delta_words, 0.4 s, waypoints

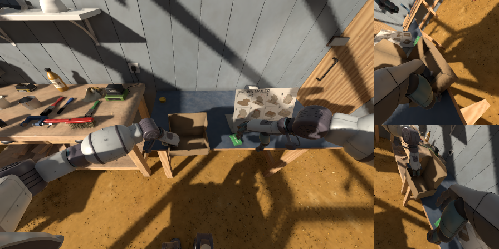R 300 512 338, 1 100 0, -66 0 75, 78, tips 21 9 153, 30 107 155, 6 107 154. L -111 691 441, -19 92 33, -98 -17 -11, 4, tips 22 -47 150, 30 -71 153, 6 -72 152. Base. Head 0 49. Camera 1517, 0 75 66, 100 0 0

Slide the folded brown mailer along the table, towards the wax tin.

R down 1 tipaway 0 close 1t500500500i500500500m500500500 L left 2 down 5 near 1 tipaway 0 close 4t503478491i499518493m500505498 B509498501 E501500
